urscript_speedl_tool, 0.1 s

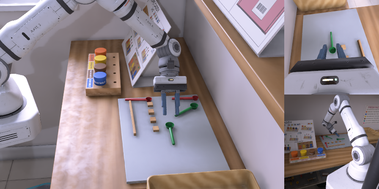R 108 729 1001, 3 71 -71, -100 -2 -6, 32. Camera 1626, 1 55 83, 100 -1 0

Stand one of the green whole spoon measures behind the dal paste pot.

speedl(in_tool([-0.004, 0.003, 0.007, 0.00, 0.00, 0.00]), a=5)
rq_move(181)
